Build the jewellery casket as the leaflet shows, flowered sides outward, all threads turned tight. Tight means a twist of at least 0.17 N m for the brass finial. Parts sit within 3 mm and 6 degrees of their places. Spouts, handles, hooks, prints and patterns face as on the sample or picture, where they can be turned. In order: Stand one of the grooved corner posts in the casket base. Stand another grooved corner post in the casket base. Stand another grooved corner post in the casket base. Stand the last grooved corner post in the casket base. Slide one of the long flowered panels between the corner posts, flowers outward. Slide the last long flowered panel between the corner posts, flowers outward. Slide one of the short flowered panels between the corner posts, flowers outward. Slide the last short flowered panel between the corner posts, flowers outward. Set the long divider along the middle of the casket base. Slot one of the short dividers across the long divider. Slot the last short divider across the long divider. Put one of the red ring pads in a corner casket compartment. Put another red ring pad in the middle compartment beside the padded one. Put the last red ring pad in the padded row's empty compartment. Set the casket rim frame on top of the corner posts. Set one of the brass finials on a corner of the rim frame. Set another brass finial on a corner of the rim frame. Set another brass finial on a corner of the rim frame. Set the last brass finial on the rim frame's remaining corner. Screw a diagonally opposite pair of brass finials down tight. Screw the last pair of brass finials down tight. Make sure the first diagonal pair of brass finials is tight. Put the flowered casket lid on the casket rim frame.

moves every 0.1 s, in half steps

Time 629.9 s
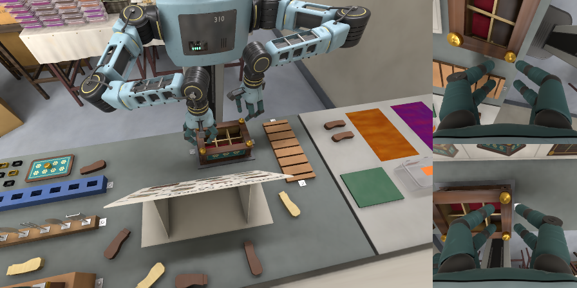C555 R488638351500600499402499479031t519477631i519524631m481523631r481477631e415602366 L530637379501600501451500587031t519524631i519477631m481477631r481523631e599575409

R488488529497412504500e482456496 L517490400506472490500
R486492534498396505500e479458497 L517500391506468490500
R485494537501386506500e486466498 L518510397504470491500
R486496539501382506500e485478501 L512524427503478492500
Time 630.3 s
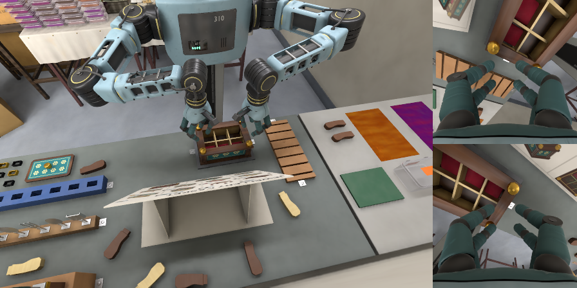C555 R485636357497600497432496426031t519477631i519524631m481523631r481477631e412595365 L533638361506600506436499577031t519524631i519477631m481477631r481523631e592574402

R484498539502382508500e487488502 L508534458500486496500
R484500539502382508500e490492503 L503528483
R484500539503380510500 L502514495
R486502539503380510500
